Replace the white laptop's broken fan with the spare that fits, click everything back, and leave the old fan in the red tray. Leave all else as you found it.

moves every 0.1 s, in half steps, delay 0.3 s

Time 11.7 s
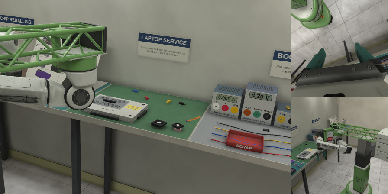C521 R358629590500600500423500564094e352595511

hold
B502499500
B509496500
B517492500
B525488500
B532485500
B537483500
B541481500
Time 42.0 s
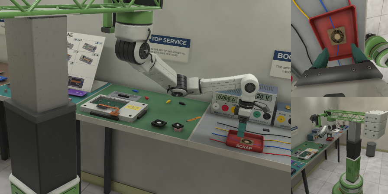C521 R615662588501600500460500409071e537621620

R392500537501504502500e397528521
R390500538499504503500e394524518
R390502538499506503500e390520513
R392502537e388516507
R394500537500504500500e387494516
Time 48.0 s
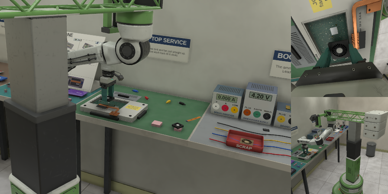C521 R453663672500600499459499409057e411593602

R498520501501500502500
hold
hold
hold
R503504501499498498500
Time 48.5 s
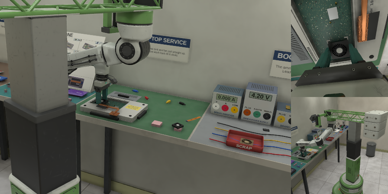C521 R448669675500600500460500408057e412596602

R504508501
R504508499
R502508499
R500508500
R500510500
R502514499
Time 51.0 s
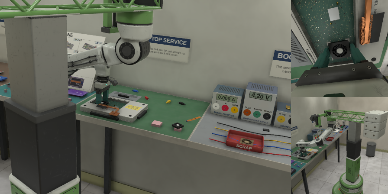C521 R449671676500600499461499408065e413597603

R527460457504500499500e481488471
R543474434504500499500e479498459
R550488423504500499500e482504455
R550498423504500499500e487510458
R544500432503498497500e491512463
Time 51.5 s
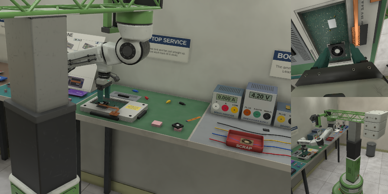C521 R454663667501600502461502408065e409594597

R533500448
R522498465
R511500482500500500500
hold
hold
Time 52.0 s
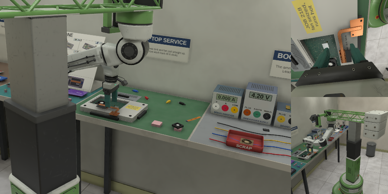C521 R465663650502600504462505408065e407596588

hold
R503510501500502500460
R503520501498502501460
R502520499498502501460
R500514500
R500508500500500500460
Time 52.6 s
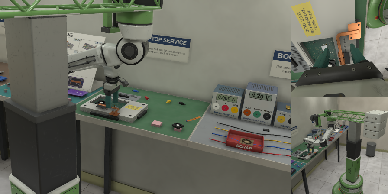C521 R465664650502600504461505408065e407598588

hold
hold
hold
hold
hold
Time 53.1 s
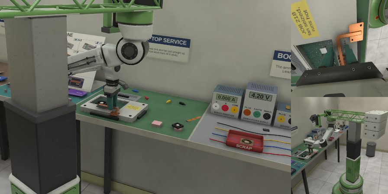C521 R465667650502600504461504408028e408599589

hold
R499500498500500500481
hold
hold
hold
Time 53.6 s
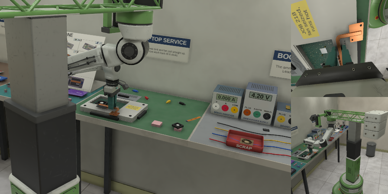C521 R465667650502600504461504408010e407599588

R501492504
R501480508
R499478528
R499484558498500501500
R501492582496500501500e525488572
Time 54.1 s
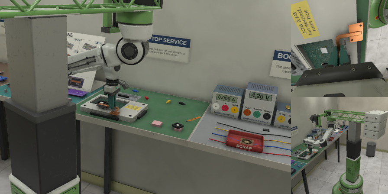C521 R465665651502600504461504408009e407598589

R502496597e532486580
R501502595499500503500
R500512587499500503500
R500520566498500501500
R499528534
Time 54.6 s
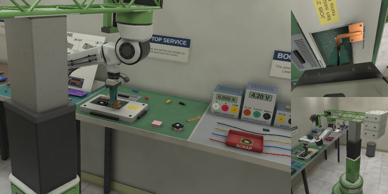C521 R465663672501600501461501408009e414595607

R499524511
hold
R500502500
hold
hold
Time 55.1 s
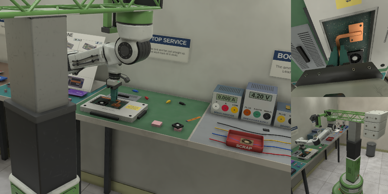C521 R465668682500600500461500408009e420597613

R501502497
R501506497502498499500
R500508500
R500508500
R500508500
R500508500
R500512500
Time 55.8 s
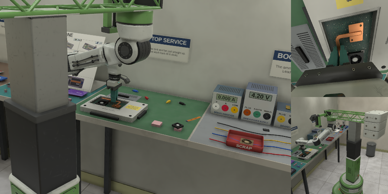C521 R465670681501600501462501408009e420599613

R500516500
hold
hold
R500508500e498496501
R500502500
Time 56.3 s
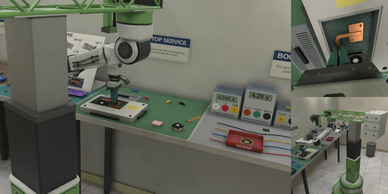C521 R465671682501600500462501408009e420599613

R500500500
R500498500
hold
hold
R500498500501500502512
R500500500
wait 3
R500498500
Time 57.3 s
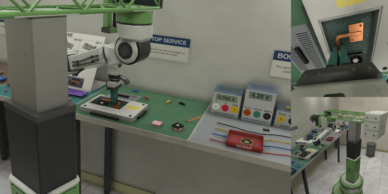C521 R465671681501600500462501408009e420598613

R500484500
R501470504
R508462523
R518462545
R526474569
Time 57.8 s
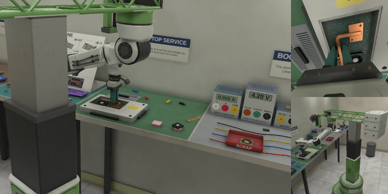C521 R465669682501600501462501408021e419597613

R530490585e558484571
R532498593e571486577
R532502593e575488569
R528516579501500502500
R522528564
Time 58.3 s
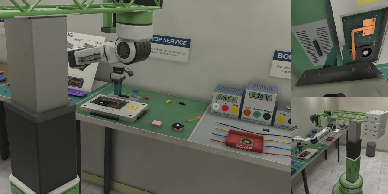C521 R471662698501600500462500408021e432592629

R514534540
R506532517
R499518504
hold
hold
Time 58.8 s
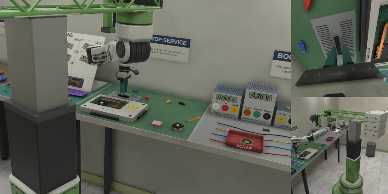C521 R477668715500600500461500408021e447594640

hold
R500500500
R500502500
R500510500500502500500
R500520500
R500522500
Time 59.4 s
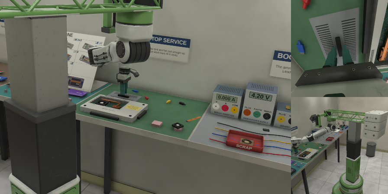C521 R477670715500600500461500408021e448594640

R500516500
hold
R500502500
hold
hold
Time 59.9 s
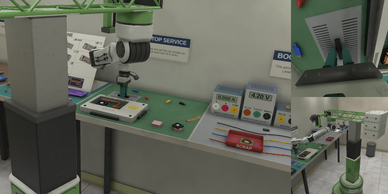C521 R477674715500600500461500408021e449597640

R499500498499500498479
hold
hold
hold
hold
hold
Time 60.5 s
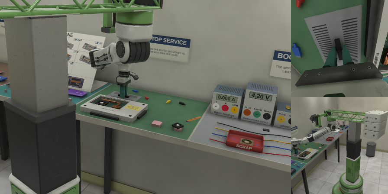C521 R477674715501600500461500408020e449597639

R500496500
R500480500
R498462494
R489444474e455472486
R479438450
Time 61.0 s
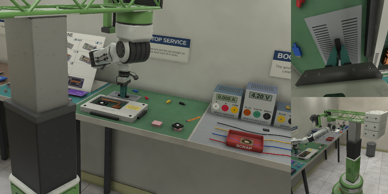C521 R477673715501600500461500408013e448596639

R465458423
R458484402498500501500
R455496395e417506421
R455498395e424504416
R457504401e435506417
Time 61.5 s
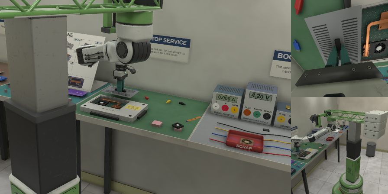C521 R470662700500600501461501408013e430593628

R462510409e448508423
R475518439
R487526469
R496520489
hold
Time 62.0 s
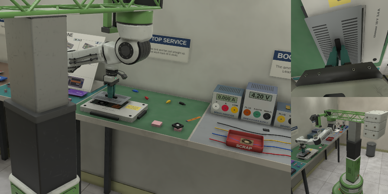C521 R460663676500600500461500408013e414594607

hold
R500502500
R499504498501498497500
R499506498
R500506500
R500508500
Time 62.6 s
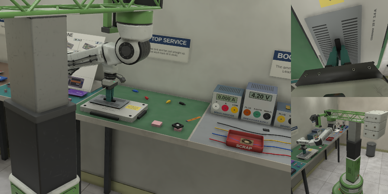C521 R459667674501600500461500408013e414596606

R500508500
R500510500
R500514500
R500516500
hold
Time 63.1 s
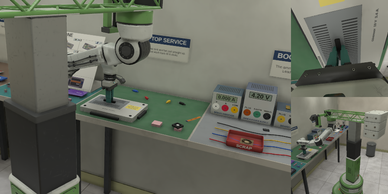C521 R459668675501600500461500408013e415597606

hold
R500522500
R500528500
R500530500
R500534500
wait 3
R500520500
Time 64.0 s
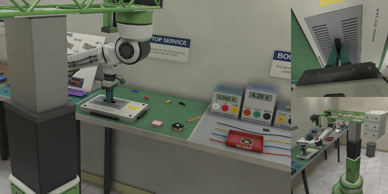C521 R459668675501600500461500408013e415598606

R500508500
R500502500
R500498500
hold
hold
R500500500500500500537
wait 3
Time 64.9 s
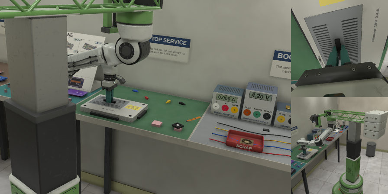C521 R459668675501600500461500408013e415598605

hold
R499498498
R499486498e494486502
R499470498
R496450495
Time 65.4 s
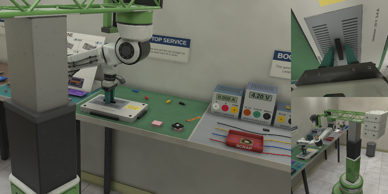C521 R459668675501600500461500408046e415598605

R492436490
R488432485
R485436482e482464485
R485450482e484468484
R489468487
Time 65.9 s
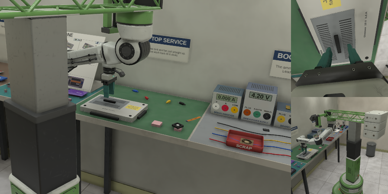C521 R457654673501600500461501408050e411591604

R494486494
hold
hold
R502500499
hold
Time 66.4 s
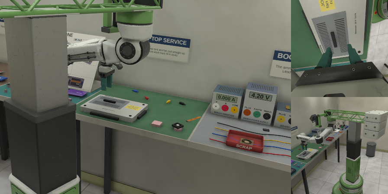C521 R455647670501600500461501408050e408586601

hold
hold
hold
hold
hold
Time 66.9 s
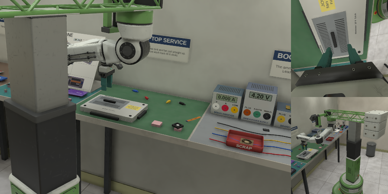C521 R455647670501600500461500408050e408586601

hold
hold
hold
hold
hold
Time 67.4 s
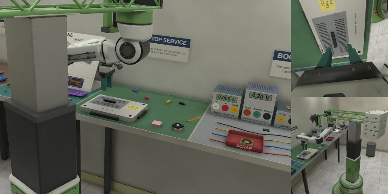C521 R455647670501600500461500408050e408586601

done
